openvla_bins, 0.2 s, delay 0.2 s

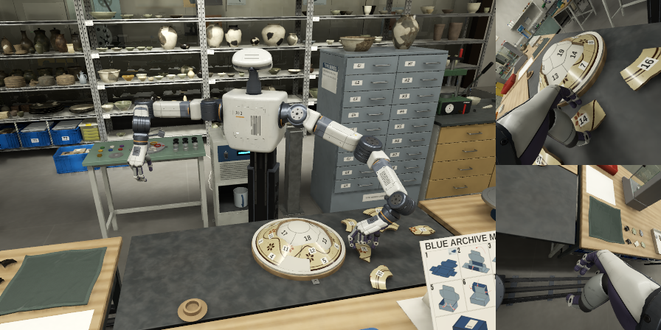R -448 39 1518, 12 73 68, -30 68 -67, 49, tips 15 15 124, 24 79 125, 6 79 125, -10 40 66, -22 39 59. L 446 309 1316, -1 93 35, 99 5 -11, 57, tips 15 -11 125, 23 -83 125, 7 -84 125, -10 -40 66, -22 -39 59. Base. Camera 849, -2 -92 -40

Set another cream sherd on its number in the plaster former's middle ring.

128 128 128 128 128 128 129 128 128 128 128 128 128 128 128 128 128 128 128 128 128 128 128 130 128 128 128 128 162 128 128 128 128 128 128 128 128 128 128 128 128 128 128 128 128 128 128
